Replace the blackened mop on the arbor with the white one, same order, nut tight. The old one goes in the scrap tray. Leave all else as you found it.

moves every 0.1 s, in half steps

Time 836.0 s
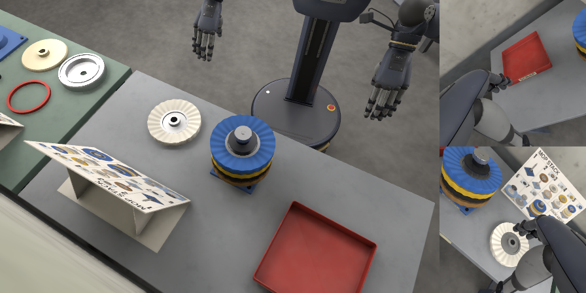C560 R489683452500600500467500406096t515488623i521606624m504606625r487607622l472604602e474613550 L597670385500600500533500594096t515512623i521394624m504394625r487393622l472396602e675660424

hold
B504500499
B513500496
B525500491
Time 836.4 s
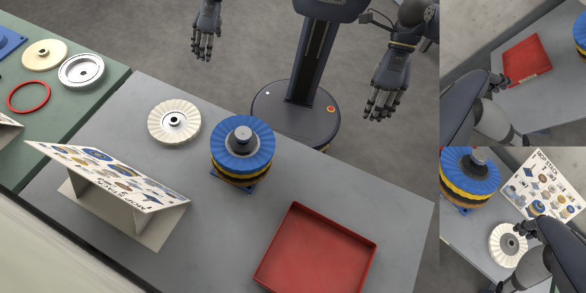C560 R487682450500600500466500406096t515488623i521606624m504606625r487607622l472604602e473613548 L595670382500600500534501594096t515512623i521394624m504394625r487393622l472396602e674660421

B536500487
B546499483
B554499480
B560499480
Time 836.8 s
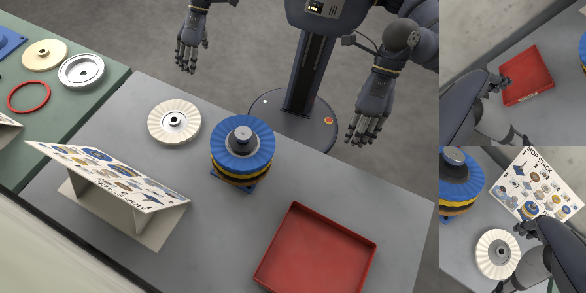C560 R475683436500600500461500408096t515488623i521606624m504606625r487607622l472604602e467613537 L579670362500600500539500592096t515512623i521394624m504394625r487393622l472396602e661660399

R498500500 L498500500 B563499480
B563499478
B560499479
B554499481
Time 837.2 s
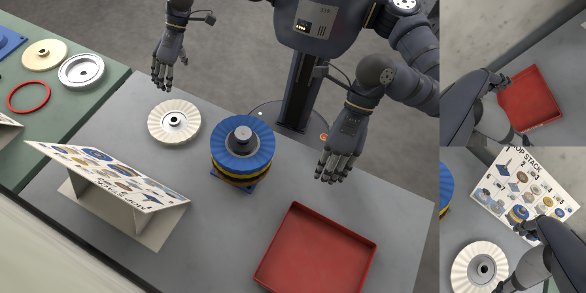C560 R459683418500600500455500410096t515488623i521606624m504606625r487607622l472604602e458613520 L557671338500600500545500590096t515512623i521394624m504394625r487393622l472396602e642660370

B547499484
R503498505 B538499487
B526500491
B514500496
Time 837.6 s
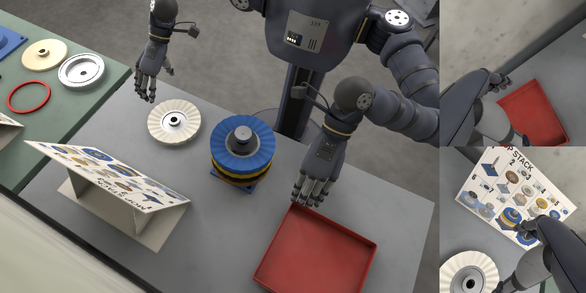C560 R449684409500600500452501412096t515488623i521606624m504606625r487607622l472604602e451613510 L545671325500600500548499588096t515512623i521394624m504394625r487393622l472396602e629660353

hold
hold
hold
hold
